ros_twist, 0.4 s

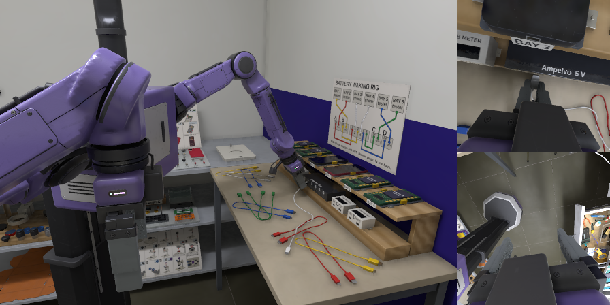R 279 -360 315, 0 0 -100, 42 -91 0, 94. L 515 518 58, 41 20 -89, 45 -90 0, 16. Base. Camera 479 -655 556, -22 93 -30, 97 22 -1

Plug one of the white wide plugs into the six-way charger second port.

right_twist: {linear: {x: 0.000, y: 0.000, z: 0.000}, angular: {x: 0.00, y: 0.00, z: 0.00}}
right_gripper: {position: 0.094}
left_twist: {linear: {x: 0.011, y: 0.004, z: 0.002}, angular: {x: 0.00, y: 0.00, z: 0.00}}
left_gripper: {position: 0.000}
cmd_vel: {linear: {x: 0.000, y: 0.000}, angular: {z: 0.000}}
